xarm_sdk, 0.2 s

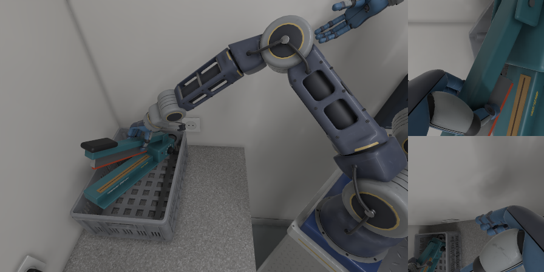R 515 -78 599, 51 81 -29, 38 -52 -77, 81, tips 13 -10 103, 18 89 104, 3 90 105, -11 90 102. L 789 413 249, -10 60 -79, -99 -6 8, 7, tips 26 -29 102, 17 -51 105, 3 -46 103, -10 -44 100. Camera 287 536 753, 54 -46 -70, -65 -76 -1
right.set_servo_cartesian([514.9, -77.5, 599.1, -110.8, -34.9, -20.1])
right.set_gripper_position(850)
right.move_thumb(12.5, -10.3, 103.3)
right.move_index(17.7, 89.0, 104.3)
right.move_middle(3.3, 89.6, 105.3)
right.move_ring(-10.5, 89.9, 102.2)
left.set_servo_cartesian([788.8, 413.1, 249.4, 174.1, 37.0, -90.1])
left.set_gripper_position(70)
left.move_thumb(26.0, -29.3, 101.9)
left.move_index(17.1, -50.9, 104.5)
left.move_middle(2.6, -46.2, 102.9)
left.move_ring(-9.6, -44.0, 100.2)

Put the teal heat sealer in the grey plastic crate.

right.set_servo_cartesian([514.8, -77.5, 599.3, -110.8, -35.0, -20.1])
left.set_servo_cartesian([786.4, 410.8, 252.6, 174.0, 37.6, -94.7])
left.set_gripper_position(0)
left.move_thumb(22.2, -73.2, 68.2)
left.move_index(16.0, -18.9, 86.2)
left.move_middle(4.1, -35.6, 96.6)
left.move_ring(-9.2, -40.5, 98.4)
